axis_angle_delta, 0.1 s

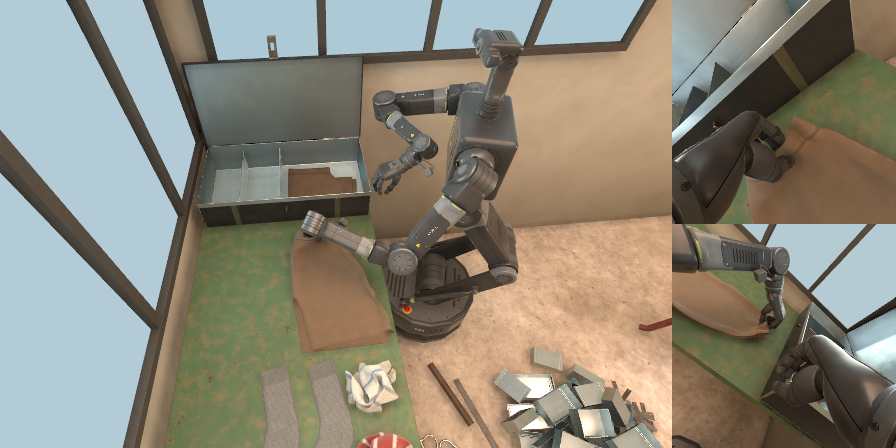R 285 112 979, 16 7 -98, 89 42 18, 10, tips 15 34 125, 21 59 126, 4 60 125, -12 60 122, -28 62 109. L 497 280 843, -2 4 -100, -33 94 5, 4, tips 16 -36 124, 22 -56 126, 4 -55 126, -13 -49 122, -27 -49 109. Base. Camera 244 1081 1933, 14 -62 -77, -97 -22 0

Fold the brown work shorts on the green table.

right position: 0.0 0.0 0.0; gripper: 1.1; index: 0.0 0.0 0.0; middle: 0.0 0.0 0.0; ring: 0.0 0.0 0.0; little: 0.1 0.0 0.0
left position: 0.0 0.0 1.9; rotation: -0.93 -0.26 0.26 1.9; gripper: 0.0; thumb: 0.4 -3.6 -1.9; index: -0.3 2.4 -1.1; middle: 0.1 1.4 -0.7; ring: 0.0 0.1 -0.1; little: 0.0 0.0 0.0
base: 0.0 0.0 0.0
